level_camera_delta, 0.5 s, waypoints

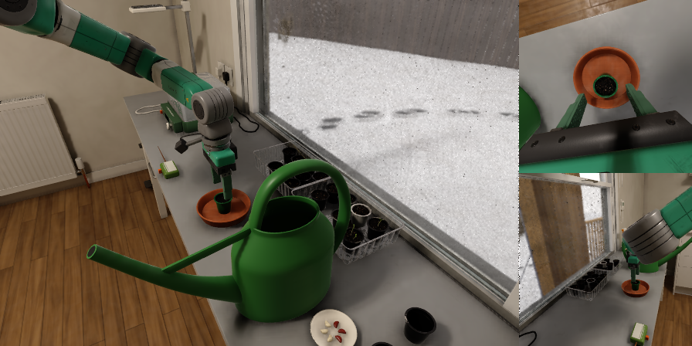R -112 486 690, 0 100 0, -45 0 89, 71. Camera 1375, -2 54 84, 100 3 0

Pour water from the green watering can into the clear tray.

R529390473501500498500
